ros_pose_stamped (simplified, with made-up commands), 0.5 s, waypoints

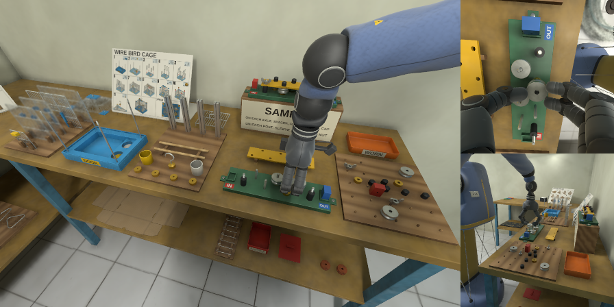R 579 7 63, 0 0 -100, -100 -9 0, 29, tips 0 -28 159, 15 23 160, -15 23 160. Camera 134 26 544, 69 27 -67, 36 -93 0
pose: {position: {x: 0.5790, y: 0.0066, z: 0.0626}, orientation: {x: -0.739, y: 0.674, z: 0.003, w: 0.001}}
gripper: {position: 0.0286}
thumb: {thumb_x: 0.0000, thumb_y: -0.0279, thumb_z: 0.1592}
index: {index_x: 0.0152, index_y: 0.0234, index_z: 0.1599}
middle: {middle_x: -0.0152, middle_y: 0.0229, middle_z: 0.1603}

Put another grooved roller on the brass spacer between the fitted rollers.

pose: {position: {x: 0.5789, y: 0.0064, z: 0.0501}, orientation: {x: -0.739, y: 0.674, z: 0.003, w: 0.000}}
gripper: {position: 0.0139}
thumb: {thumb_x: 0.0000, thumb_y: -0.0155, thumb_z: 0.1526}
index: {index_x: 0.0152, index_y: 0.0139, index_z: 0.1555}
middle: {middle_x: -0.0152, middle_y: 0.0120, middle_z: 0.1553}
